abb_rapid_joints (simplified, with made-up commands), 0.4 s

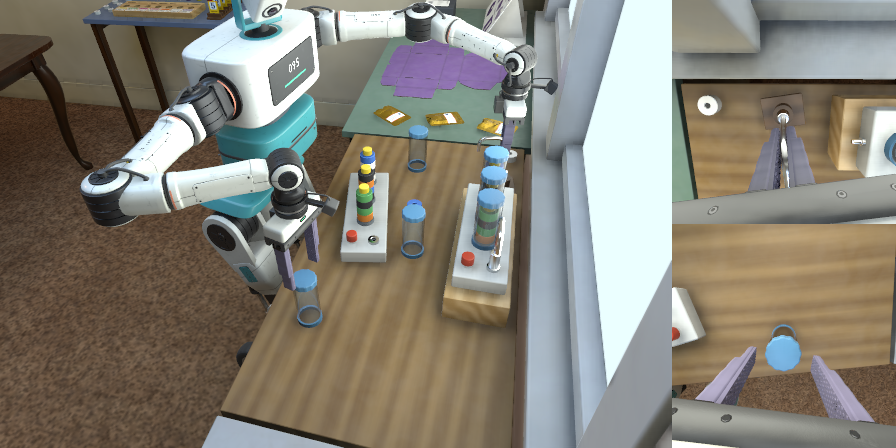R joints 106 84 -105 125 -88 90 -135, 342 -367 163, 0 0 -100, -8 -100 0, 80. L joints 92 26 -102 48 -81 84 -140, 622 266 132, 0 0 -100, 32 -95 0, 9. Torso joints 349. Base. Camera 795 -985 946, -38 65 -66, 89 45 -7
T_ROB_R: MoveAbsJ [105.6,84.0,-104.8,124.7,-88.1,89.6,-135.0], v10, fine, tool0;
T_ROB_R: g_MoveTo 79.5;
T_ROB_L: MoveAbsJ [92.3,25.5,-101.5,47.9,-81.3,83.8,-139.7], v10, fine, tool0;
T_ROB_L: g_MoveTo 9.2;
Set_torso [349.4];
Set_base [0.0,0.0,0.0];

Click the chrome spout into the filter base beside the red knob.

T_ROB_R: MoveAbsJ [105.5,84.0,-104.9,124.7,-88.2,89.4,-135.0], v10, fine, tool0;
T_ROB_L: MoveAbsJ [97.6,27.6,-102.2,54.2,-79.5,87.1,-131.4], v150, fine, tool0;
T_ROB_L: g_MoveTo 0.3;
Set_torso [350.6];
Set_base [-0.2,0.0,0.0];
